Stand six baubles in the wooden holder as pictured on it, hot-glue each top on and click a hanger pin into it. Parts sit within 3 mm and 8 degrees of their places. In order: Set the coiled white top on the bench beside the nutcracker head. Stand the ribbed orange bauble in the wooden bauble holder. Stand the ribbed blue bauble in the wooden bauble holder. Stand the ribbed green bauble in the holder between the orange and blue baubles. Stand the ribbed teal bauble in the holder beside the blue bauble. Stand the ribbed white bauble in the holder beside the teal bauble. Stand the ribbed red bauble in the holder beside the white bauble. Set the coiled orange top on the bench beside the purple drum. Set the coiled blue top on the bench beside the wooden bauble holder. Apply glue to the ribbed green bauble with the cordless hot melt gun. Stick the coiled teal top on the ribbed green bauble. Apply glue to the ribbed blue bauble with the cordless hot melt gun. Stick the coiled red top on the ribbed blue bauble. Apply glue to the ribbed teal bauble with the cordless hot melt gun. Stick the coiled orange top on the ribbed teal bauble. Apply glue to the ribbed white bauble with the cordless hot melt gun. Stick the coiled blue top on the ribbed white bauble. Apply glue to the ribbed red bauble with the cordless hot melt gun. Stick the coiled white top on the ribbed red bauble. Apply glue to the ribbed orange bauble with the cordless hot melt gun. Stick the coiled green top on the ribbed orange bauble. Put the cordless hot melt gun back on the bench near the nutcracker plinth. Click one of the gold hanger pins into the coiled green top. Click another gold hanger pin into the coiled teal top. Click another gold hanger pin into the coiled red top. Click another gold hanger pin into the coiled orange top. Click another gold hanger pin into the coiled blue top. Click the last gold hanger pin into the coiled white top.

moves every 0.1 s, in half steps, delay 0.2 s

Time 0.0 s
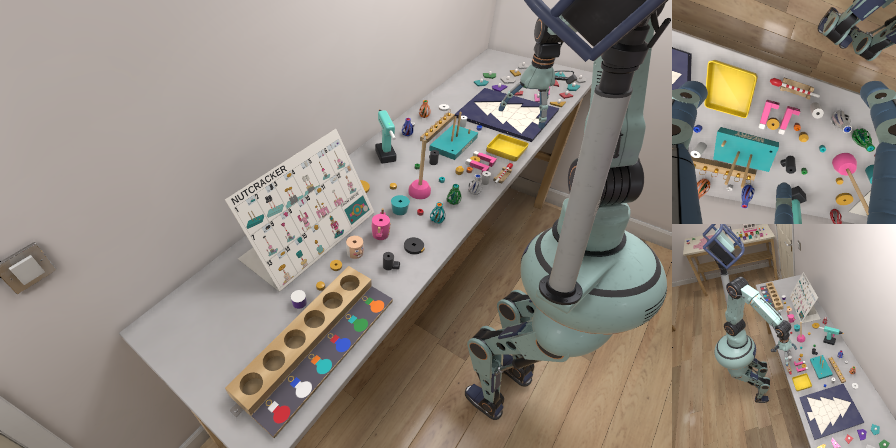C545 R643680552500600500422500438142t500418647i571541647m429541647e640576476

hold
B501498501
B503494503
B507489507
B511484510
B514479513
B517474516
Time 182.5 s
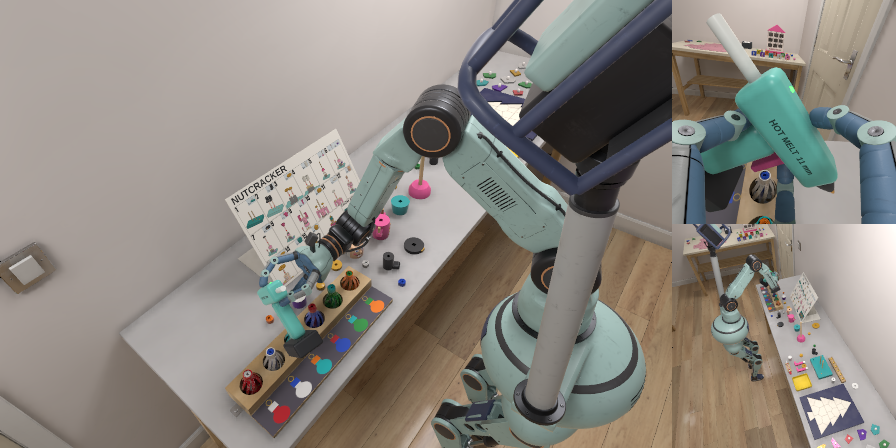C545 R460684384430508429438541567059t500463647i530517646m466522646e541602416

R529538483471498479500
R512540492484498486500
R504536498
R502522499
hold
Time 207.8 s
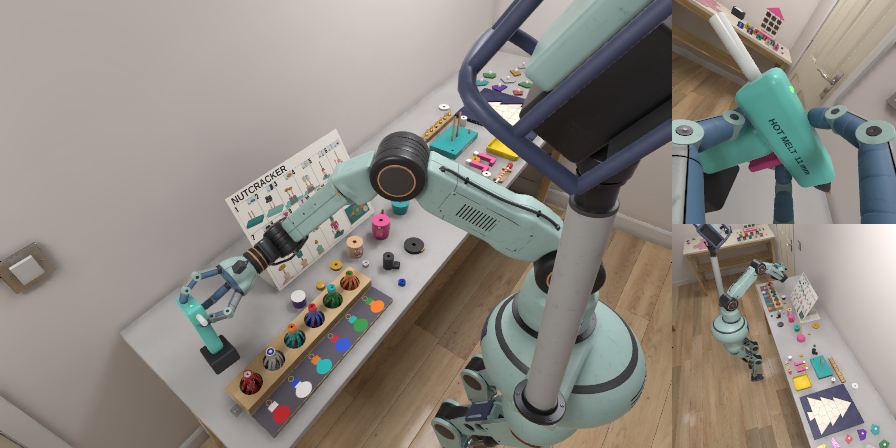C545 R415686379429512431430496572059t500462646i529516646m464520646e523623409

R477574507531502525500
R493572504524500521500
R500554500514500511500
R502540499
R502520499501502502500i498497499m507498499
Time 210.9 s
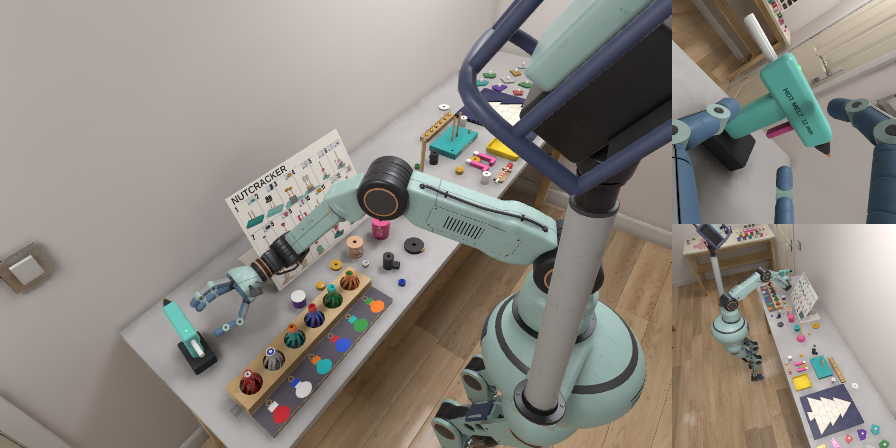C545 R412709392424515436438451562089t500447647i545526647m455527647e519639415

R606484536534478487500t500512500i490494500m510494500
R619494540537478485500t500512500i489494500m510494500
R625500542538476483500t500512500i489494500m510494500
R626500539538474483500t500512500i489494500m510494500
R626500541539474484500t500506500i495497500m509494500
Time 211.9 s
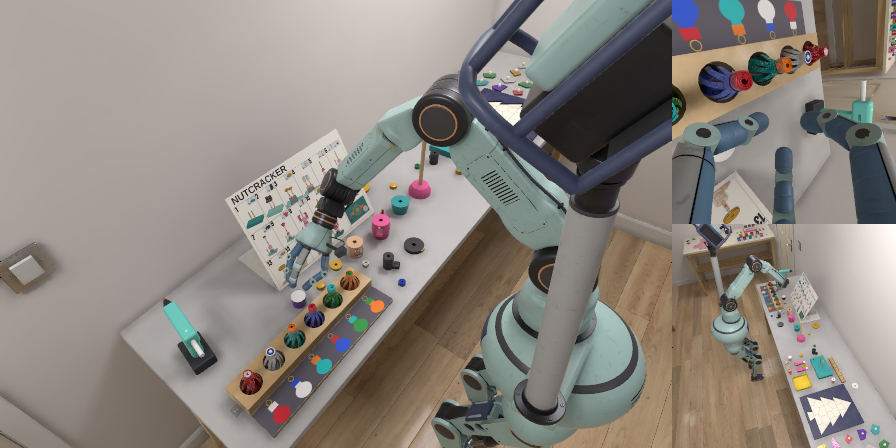C545 R465705410455565439416447505035t500475647i522513647m478513647e547598420

R626504541541476484500t500498501i501501501m500500501
R627508538539476484500
R625512537538476483500
R622526537538476483500
R617542535540476482500i501500500
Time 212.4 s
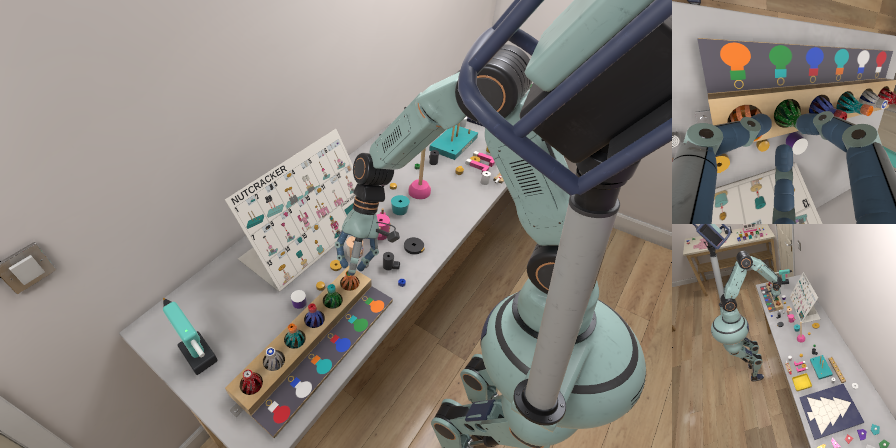C545 R503706423479590462413465467029t500477646i519511646m481511647e564584415

R598560529537476484500
R572572522533480485500
R542572512528484488500
R515556503519488493500
R504530500512494496500
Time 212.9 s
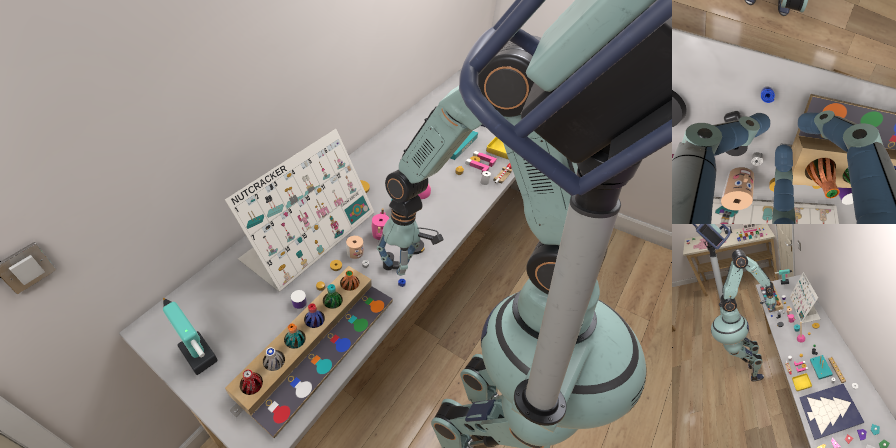C545 R531719432496600491419492442030t500477647i520512647m480511647e569582413

hold
hold
hold
R500526500
R500550500
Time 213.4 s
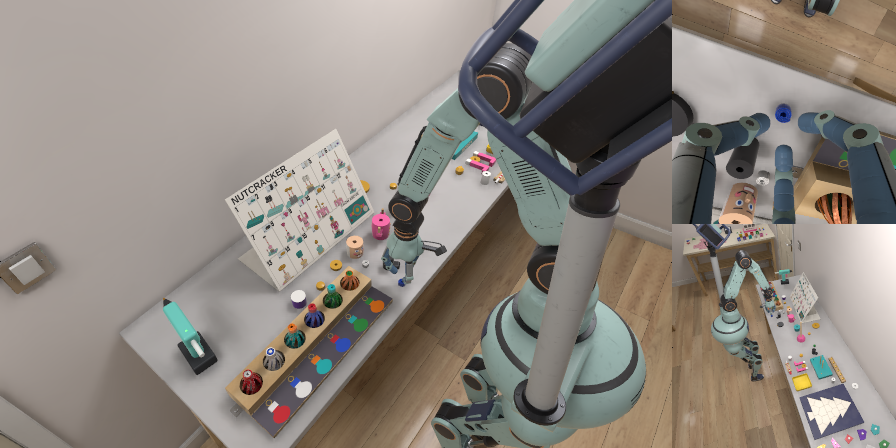C545 R533727433500600501422500437030t500477647i520512647m480511647e563585414

R500550500
R500536500
R500518500
R500506500
hold
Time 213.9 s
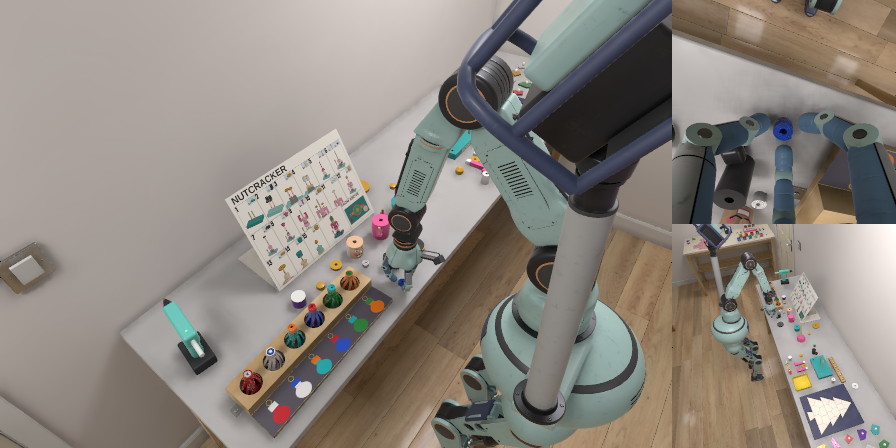C545 R533736433500600500422500437030t500477647i520512647m480511647e556591419

hold
Rt500505500i496498500m505497500
hold
Rt500505500i496498500m505497500
Rt500505500i496497500m505497500
Rt500505500i496497500m505497500
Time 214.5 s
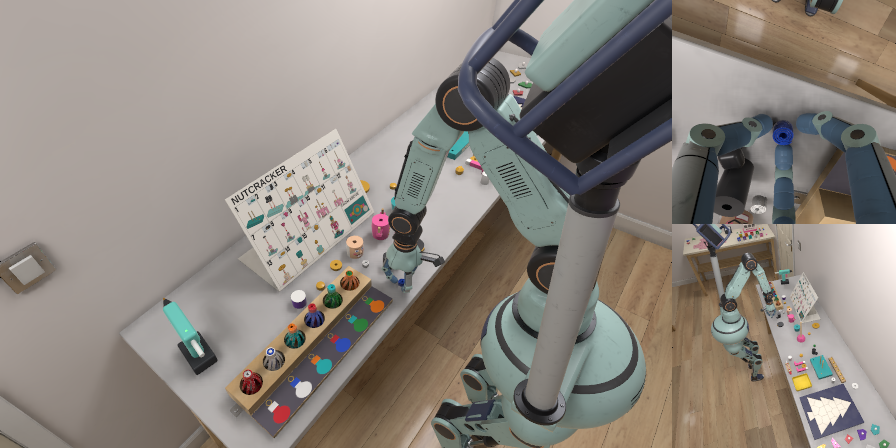C545 R533737433500600501422500437024t500480647i518510647m483510647e555591419

Rt500503500i495497500m505497500
Rt500502499i497498498m504498498
Rt500502498
hold
hold
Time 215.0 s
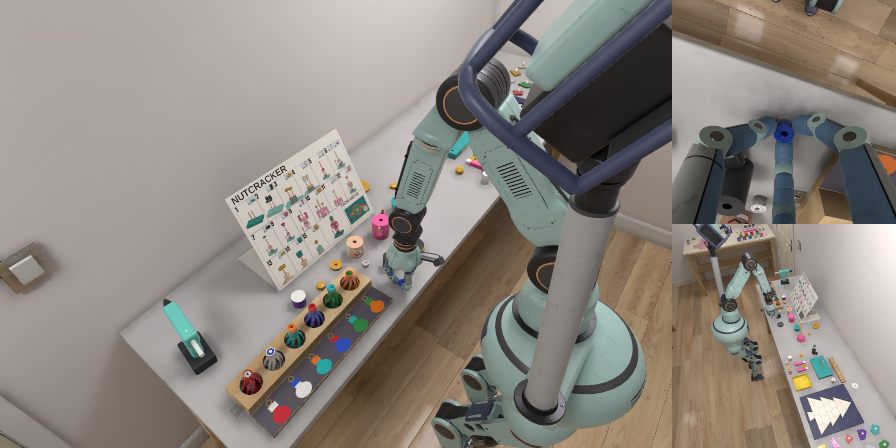C545 R533737433500600501422500437017t500483647i515509648m487508648e555591419

hold
R497470499
R491440496
R468426476
R442428458
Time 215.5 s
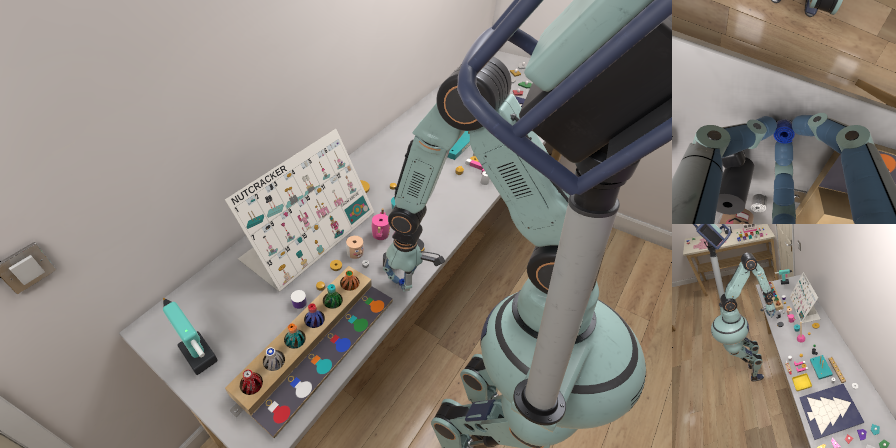C545 R533737433500600500422500437017t500483646i516509646m487507647e557590418

R419440442
R409456436497500499500
R403468433
R401474429
R401478429
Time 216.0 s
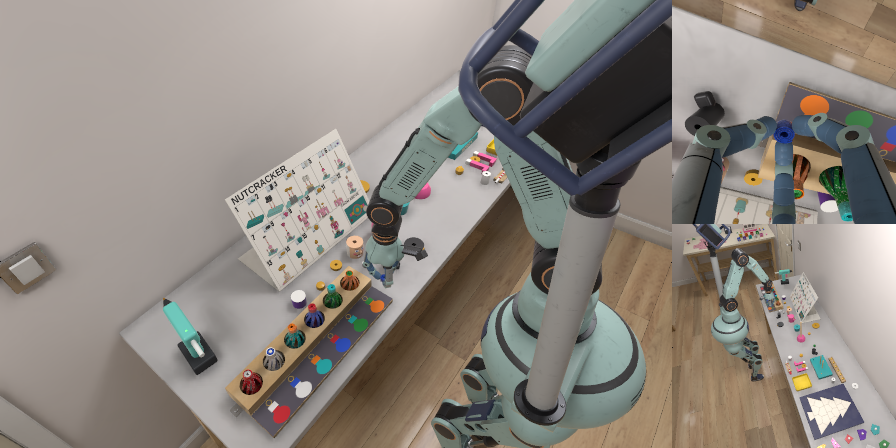C545 R517718421500600501422500437017t500483646i516509646m487507647e563582406

R400478427
R401480429
R401480429
R401480429
R401480429
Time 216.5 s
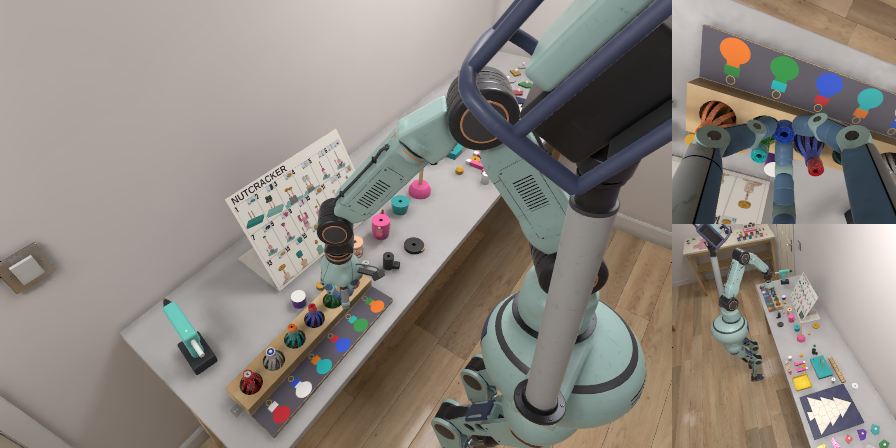C545 R490711401500600500422500437017t500483646i516509646m487507647e552587398

R402480431
R402482431
R409490436
R420500444
R444514461
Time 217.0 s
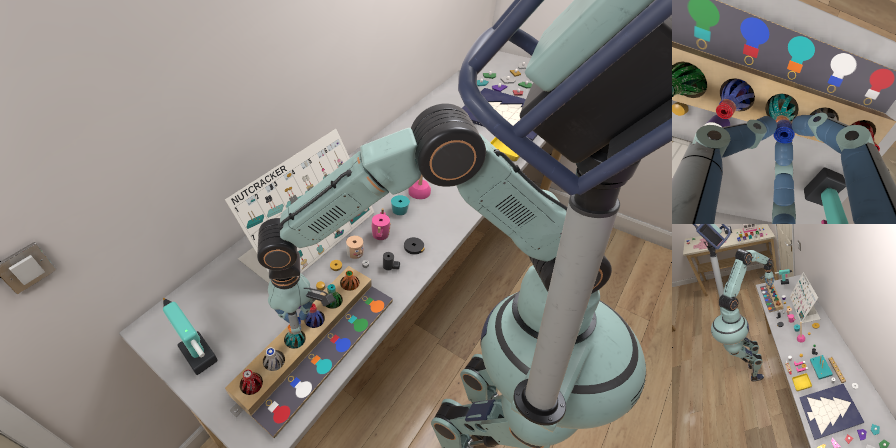C545 R466706384501600500422500437017t500483646i516509646m487507647e538598389

R468522476
R488516490i497499499m502497498
R496506497
hold
hold
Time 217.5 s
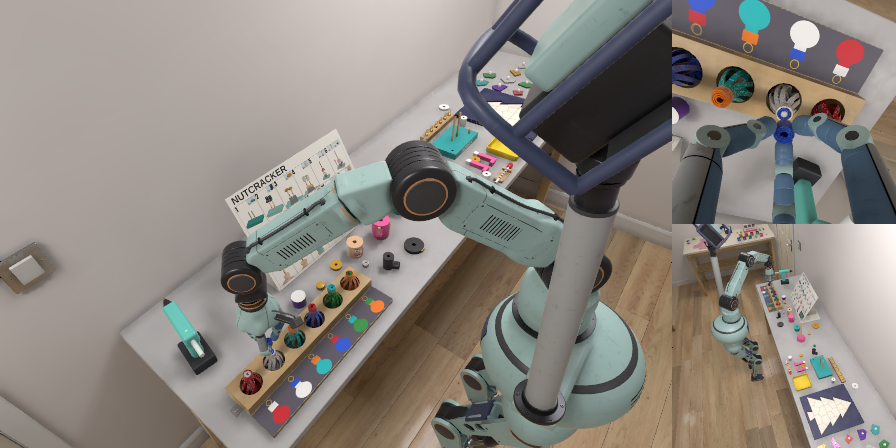C545 R451708372500600500422500437017t500483646i516509646m487507647e529609383

R501522502
R501542502
R499542503m503499499
R501530502
R500514500
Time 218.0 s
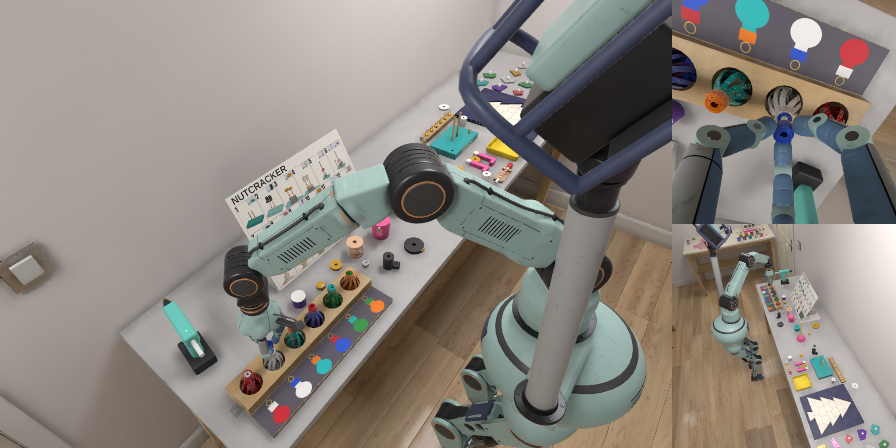C545 R450713372500600499422500437017t500483646i515509646m486507646e527611383

R500504500
hold
hold
hold
hold
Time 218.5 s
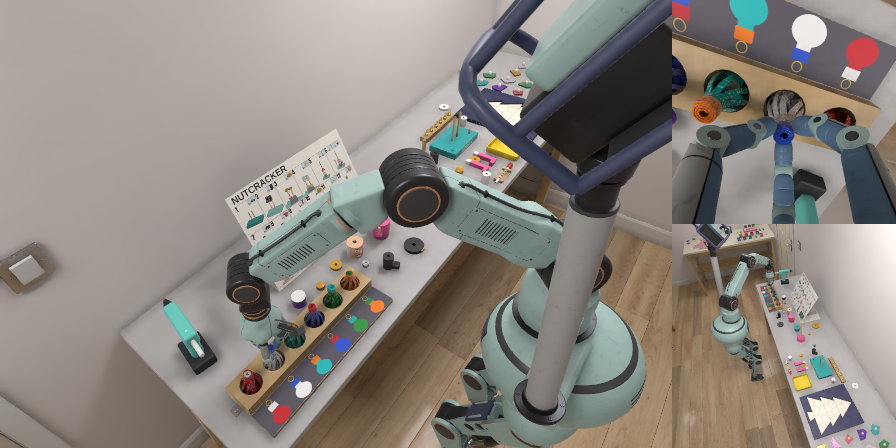C545 R450717373500600499422500437017t500484646i515509646m486507647e526612383

hold
R500492500
R500488500
R500490500i498497499m503499499
hold
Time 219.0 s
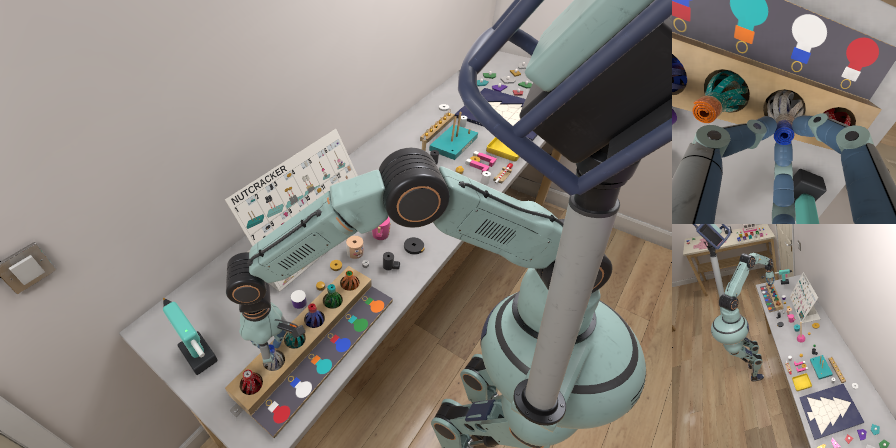C545 R450716373500600499422500437017t500484646i515509646m486507647e526612383

hold
hold
R502508499
R501514497
R499510498i497500499m503498499
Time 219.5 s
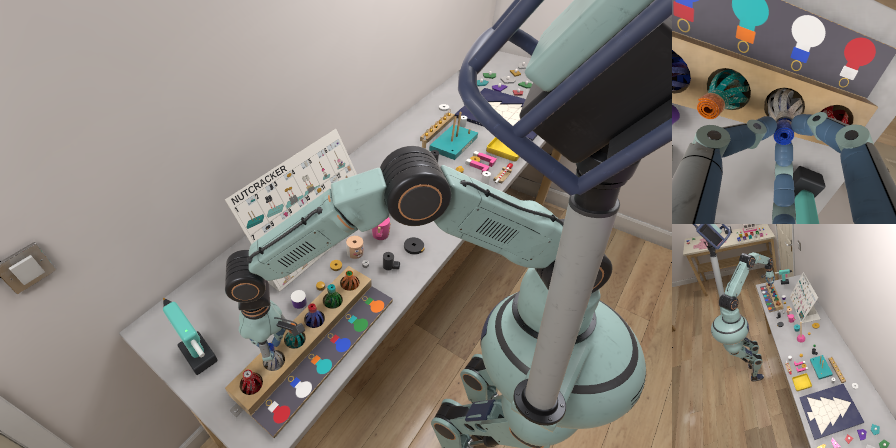C545 R450715373500600499422500437017t500484646i516508646m487508647e527611383

R500504500
hold
R500500500
hold
hold
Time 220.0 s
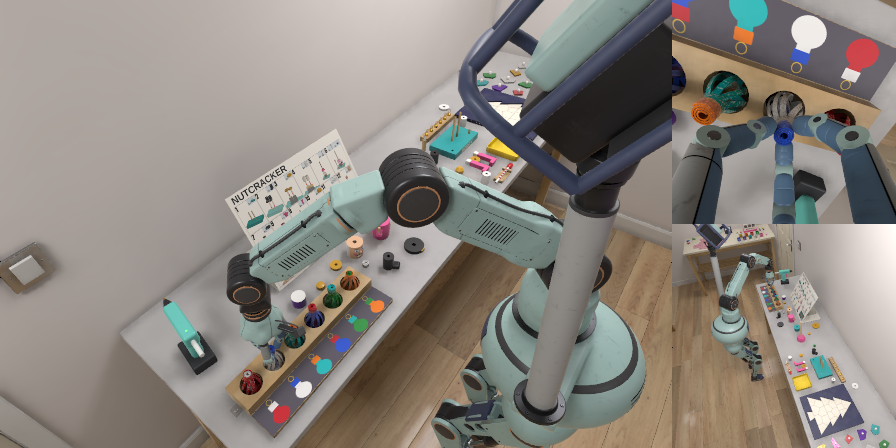C545 R451717372500600499422500437017t500484646i515509646m487508647e526612383

hold
hold
hold
hold
hold
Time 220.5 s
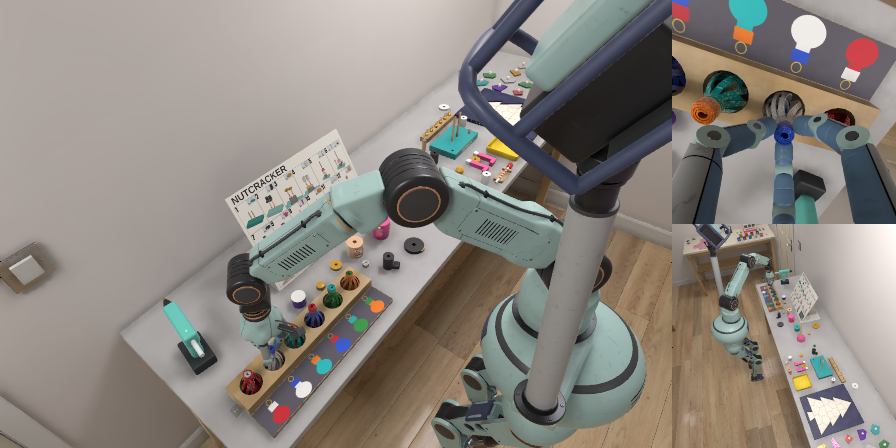C545 R451717372500600499422500437017t500484646i515509647m487507647e526612383

R500494500
R500490500
R500492500
R499496503
R499498503i498497499
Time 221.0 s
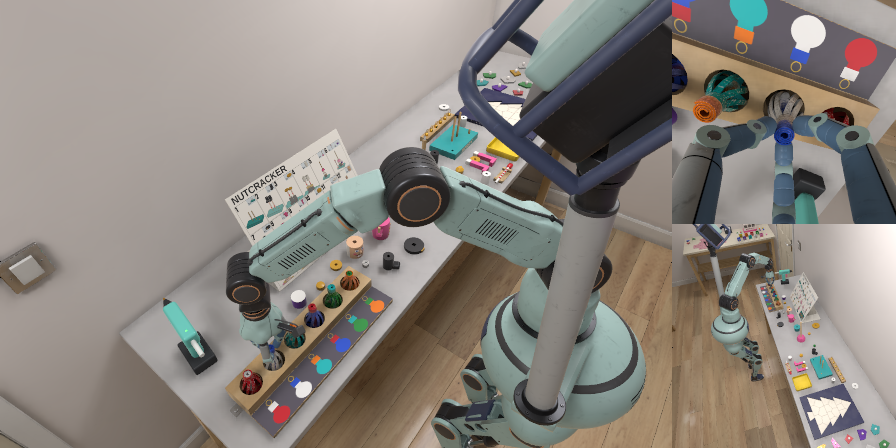C545 R451716372500600499422500437017t500484646i515509647m487507647e527612383

hold
hold
R498474501500502500500
R496454509500508500500
R484478535500522500500
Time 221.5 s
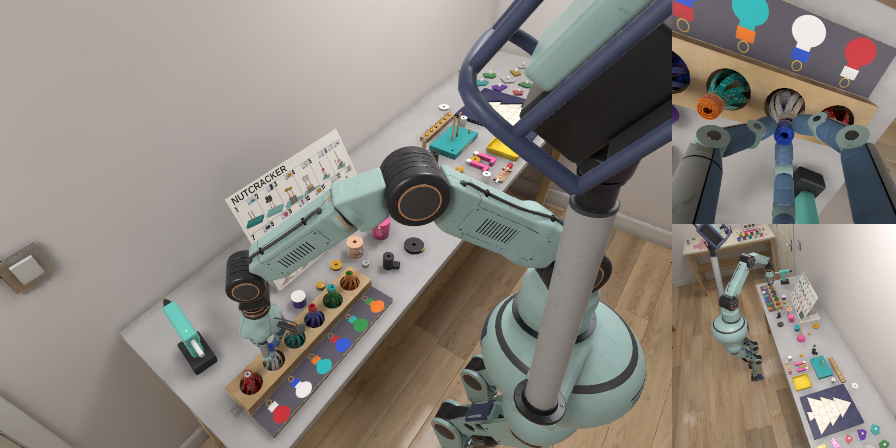C545 R450715373500600499422500437017t500484646i516508647m487507647e527612383

R469518563500534500500
R461548578500540500500i496499498m502497498
R462560575500542500500
R468558566500540500500
R473550557501534502500
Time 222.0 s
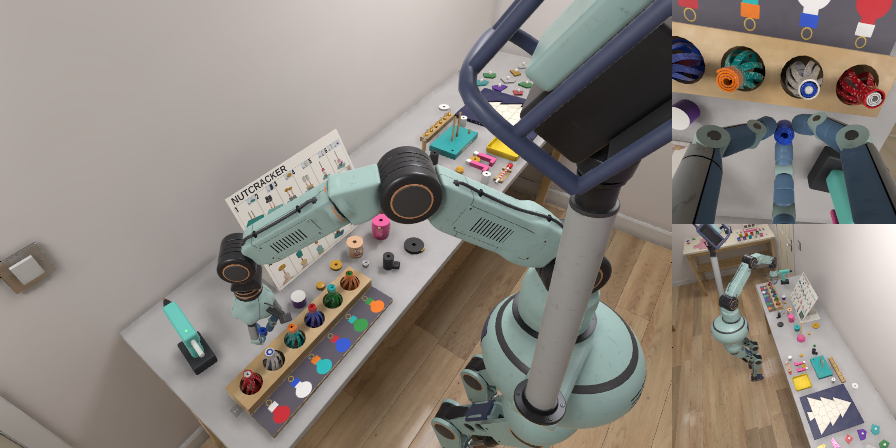C545 R445715384500600499410500456017t500484646i516508647m487507647e524616388

R480540544501526502500
R486528530501516502500i498498499m503500499
R492514515501508502500
hold
hold
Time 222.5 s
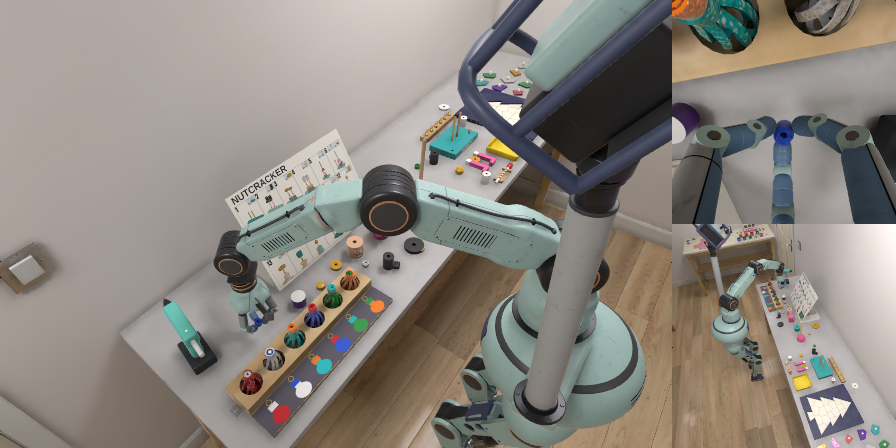C545 R438727398500600499401500483017t500483646i515508646m486506646e518629395

R500500500502500499500
hold
hold
R500524500
R498546501
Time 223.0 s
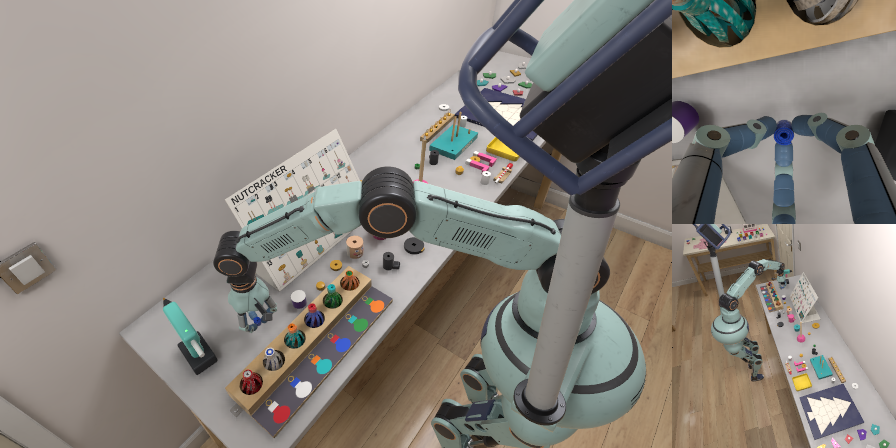C545 R438728399500600500401500485017t500483646i516508646m487508646e517630395

R498550501
R500536500
R500518500i497499499m502497499
hold
hold
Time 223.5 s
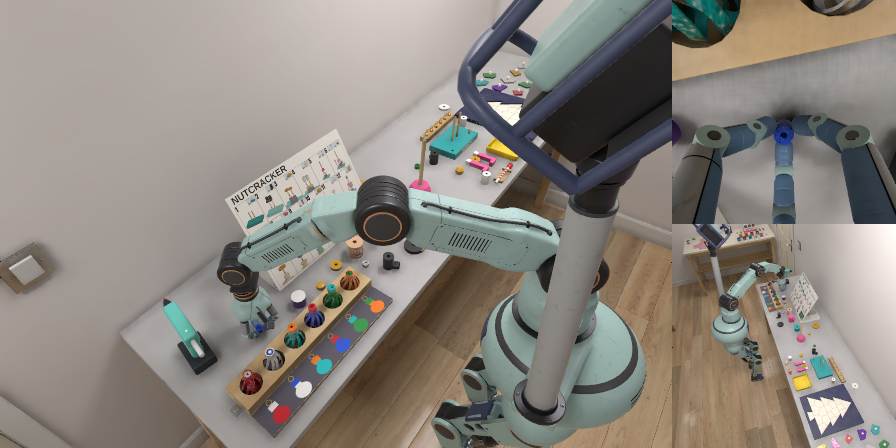C545 R437737399500600500401500484017t500483646i516508646m487508646e516636395

hold
Rt500501500i499499500m502499500
Rt500501500i500499500m501500500
Rt500498500i502501500m498501500
Rt500496500i504502500m496502500
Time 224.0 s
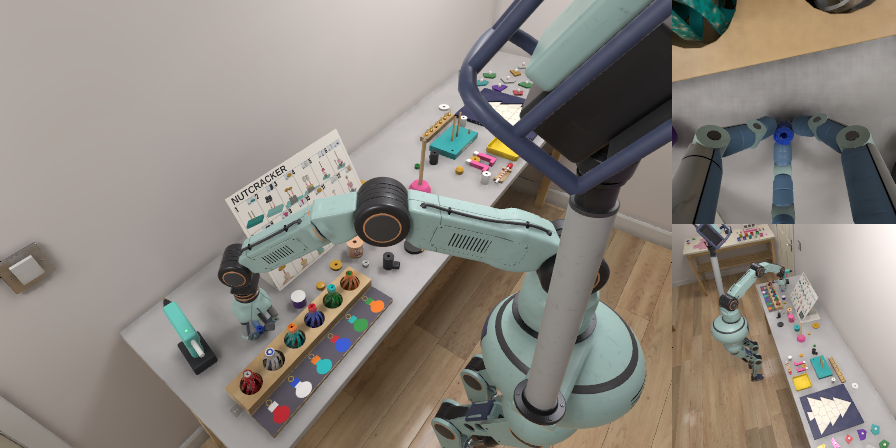C545 R437737399500600500401500484017t500483646i515509646m486507647e515636395

Rt500493500i505503500m493504500
Rt500495500i503502500m495504500
hold
hold
hold
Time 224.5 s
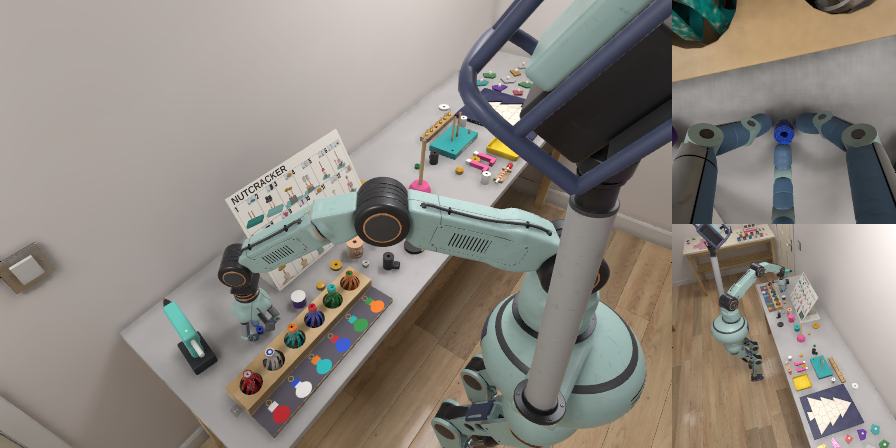C545 R437737399500600500401500484029t500477647i520511646m481510647e515636395

hold
R500476500496502502500t500488500i510506500m490506500
R500452500493502504500t500476500i521512500m480512500
R496450502482506514500t500473500i524514500m477514500
R491462500471510522500t500482500
R484466499464512525500
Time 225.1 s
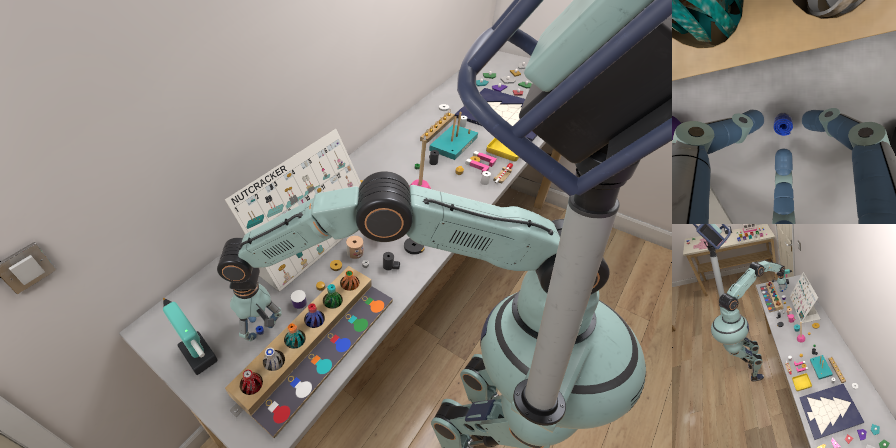C545 R437732399498600498401498485050t500465647i528516647m472516647e517632396

R479470499462512526500
R477472498463514528500
R474474498463514528500
R473476496461514529500
R471478497461512529500
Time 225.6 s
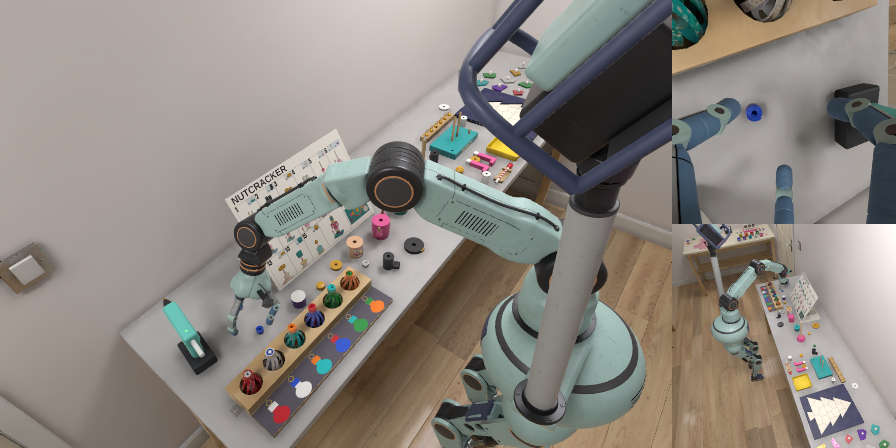C545 R432723397475592469404473501088t500448647i545526646m455526647e523622405

R470478495461512529500
R470480495462514526500
R470482495462514526500
R470482493461514529500
R468482494462514531500
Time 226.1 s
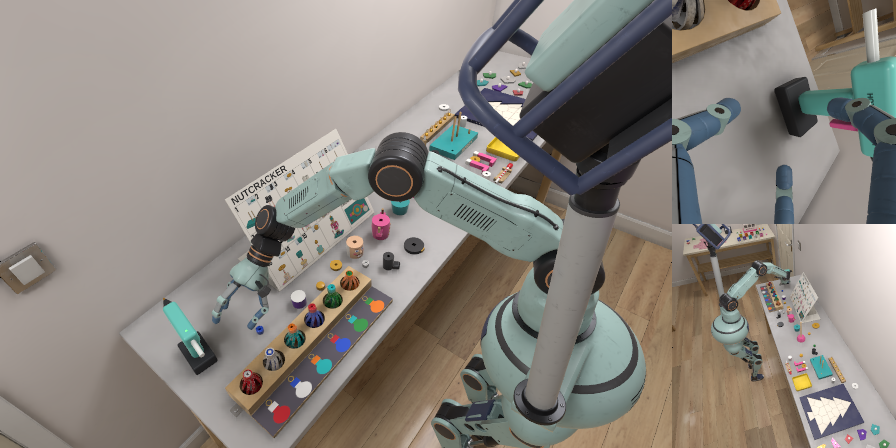C545 R425717396451569447413456523088t500448647i545526646m455526647e524623412

R470482493463512528500
R472482494464512527500
R475484495467512524500
R479490495475510517500
R487494496482506514500
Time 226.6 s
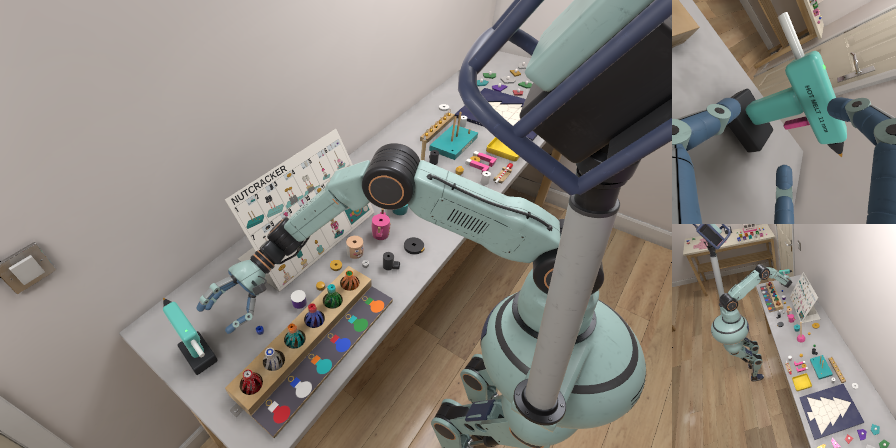C545 R416711394431534436429449549088t500448647i545526646m455526647e521632415

hold
hold
R500498500
hold
R496500497
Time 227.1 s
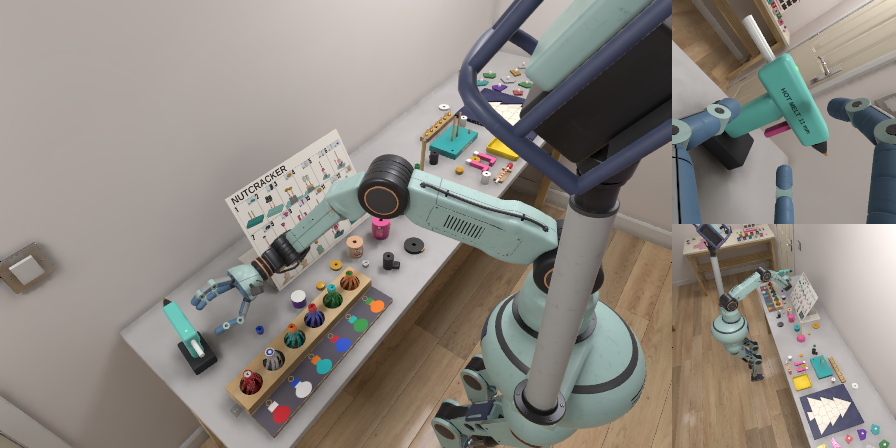C545 R412708393424514436439450561088t500448647i545526646m455526647e519638415

R484502486
R469502475
R461502468
R461500468
R468498473
R479498481
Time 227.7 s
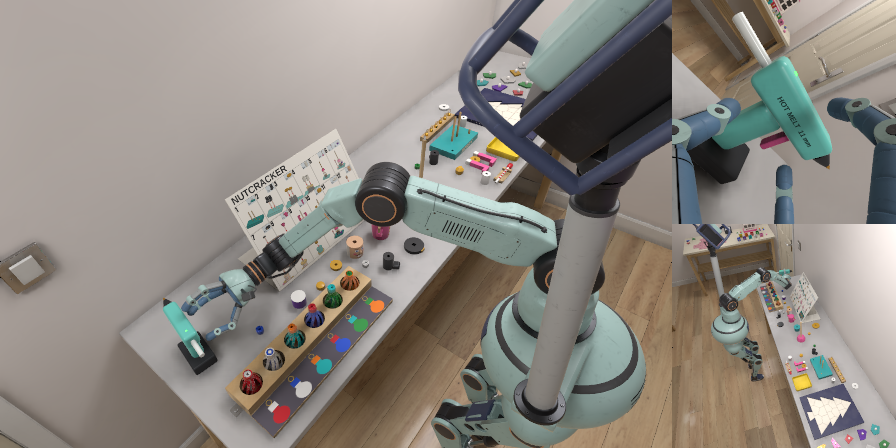C545 R408708389425514436439450561088t500448647i545526646m455526647e517642412

R488498490
hold
hold
hold
Rt500505500i495498500m504498500
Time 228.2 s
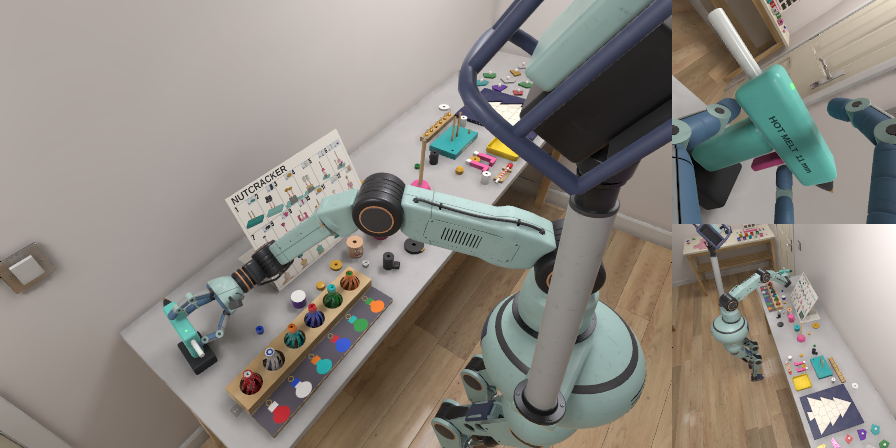C545 R402708384424514436439450561088t500448647i545526646m455526647e516645409

hold
Rt500505500m504497500
Rt500505500i496497500m504497500
Rt500505500i496497500m504497500
Rt500505500i496497500m504497500
Rt500505500i496498500m505497500
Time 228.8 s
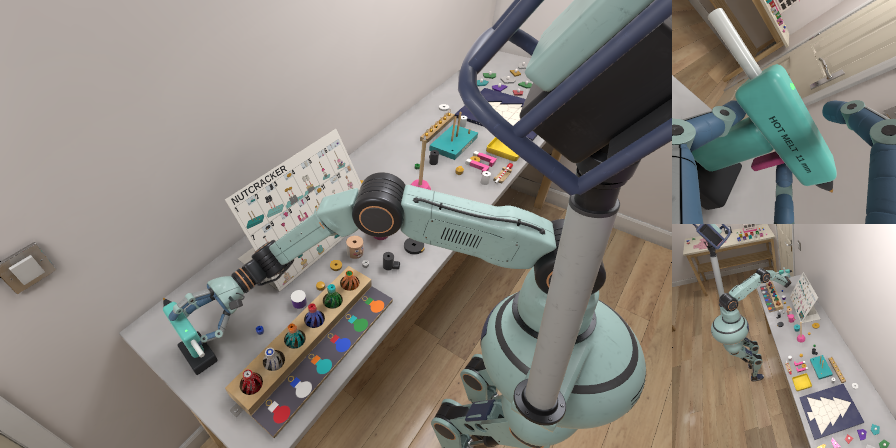C545 R402708384424514436439450561078t500453647i541524646m459523647e516645409

Rt500505500i496498500m505497500
Rt500506500i496498500m501500500
Rt500500499i496498500
Ri496498500m500500499
Ri496498500
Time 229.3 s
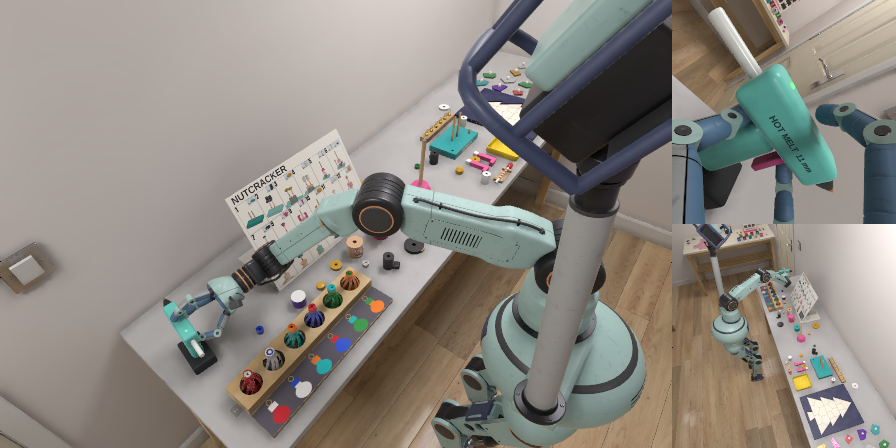C545 R402708384424514436439450561066t500460647i535520647m463521647e516645409

Ri496497500
Ri496497500
Rt500502500i497498499m504498499
Rt500506500i493496498m508495499
Rt500508499i490495497m511493498
hold
Ri490494497m508495498
hold
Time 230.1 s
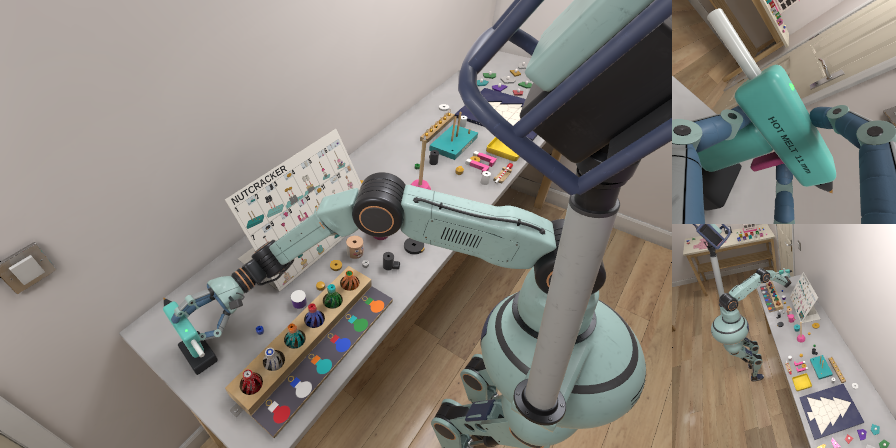C545 R402708384424514436439450561061t500460646i530517647m465521646e516645409

hold
R500472500497500499500i492494498m507497499
R502442499493500495500
R513416495481500485500
R529412490469500475500t500506499i495495498
R550422484463500472500
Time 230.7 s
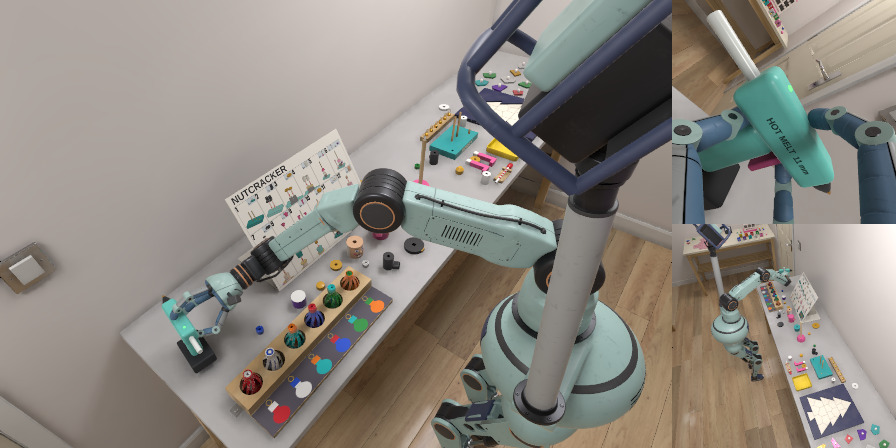C545 R402702384425514436438453563059t500461646i528517646m465519646e517640409

R570440475460500471500
R587460472460500469500
R590476470462498470500
R592490469462498470500
R594498468460498469500
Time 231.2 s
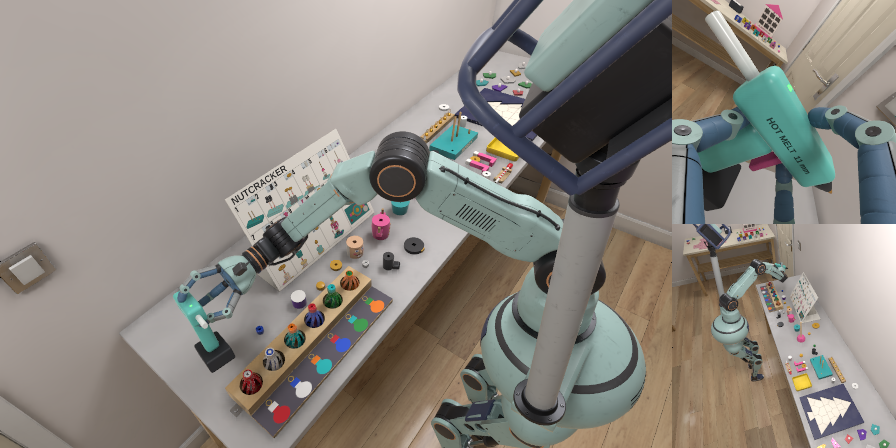C545 R417685379427512432431493572059t500461646i529516646m466520646e526618408

R595504467460498469500
R594506468462498470500
R594508468462498470500
R592512469460498471500
R570526475463500472500t500505499i493495498m505495499
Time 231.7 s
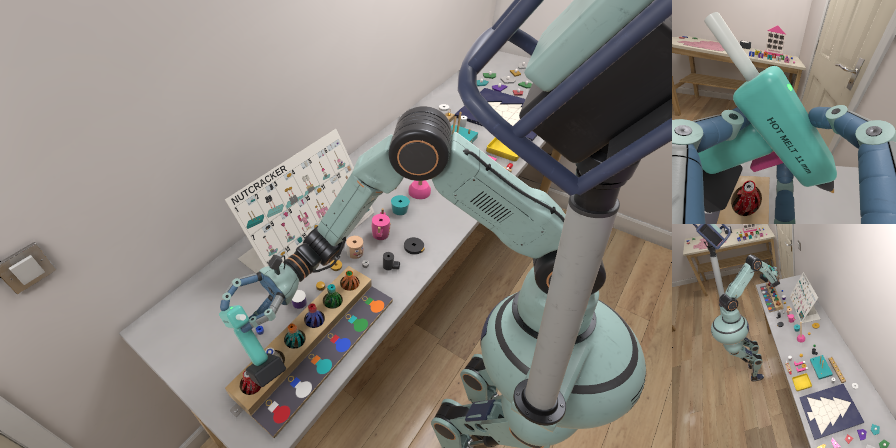C545 R442684370430507429436537567059t500461646i530516646m466521646e533607407

R545540484470498477500
R521546492482498487500
R506538499
R500522500
R500508500499500498500
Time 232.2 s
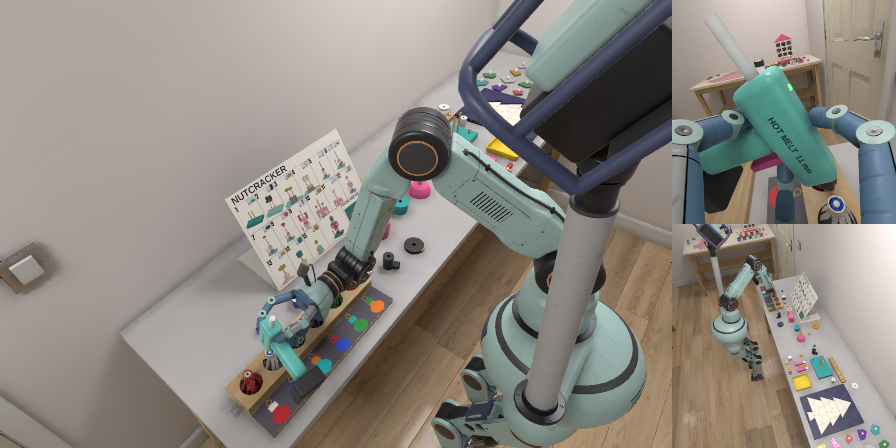C545 R458692365432502427447567552059t500462646i530517646m467521646e532609407

hold
hold
R503498496
R504500494
Ri492496498m504494499
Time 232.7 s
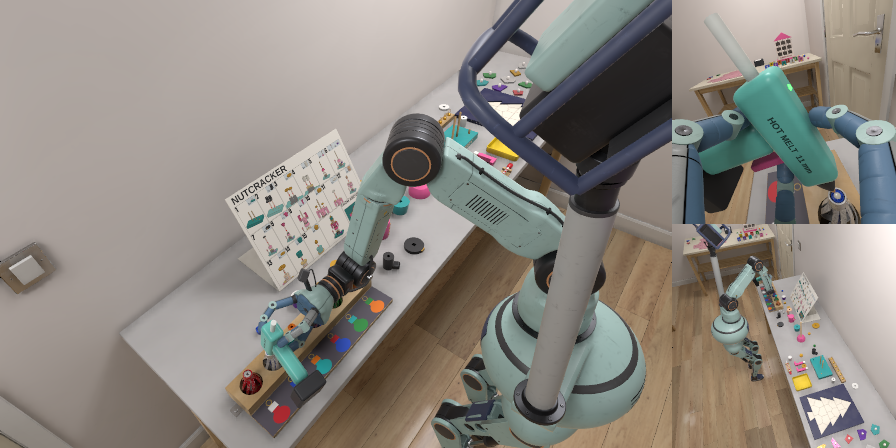C545 R458695365432503427447567552059t500462646i530517646m467521646e530611408

hold
hold
Rt500510497i486492495m511491496
Rt500517495i478487491m520486493
Rt500518494i477486489m522485491
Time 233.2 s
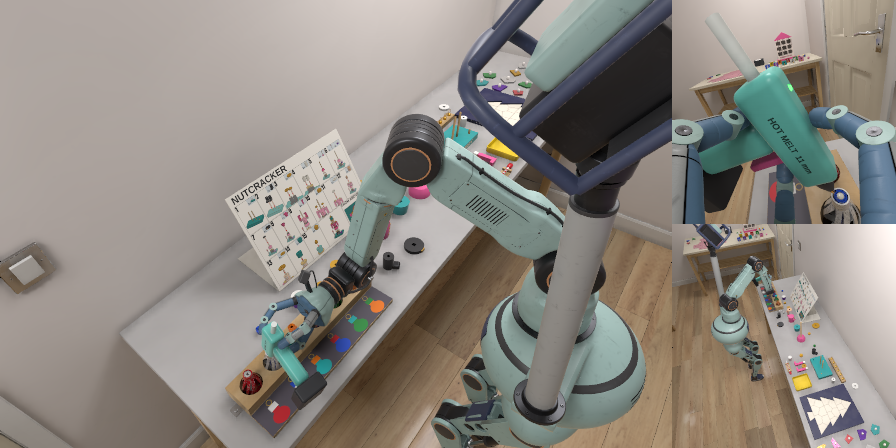C545 R459695364432503427447567552059t500462646i530517646m466521646e530611407

Ri477485489m520487493
Ri476484489m517490494
Ri477483489
Rt500514496i481485492m514493496
R500496500t501510497i486487494m510496498
R500490500t501508498i489489496m507498499
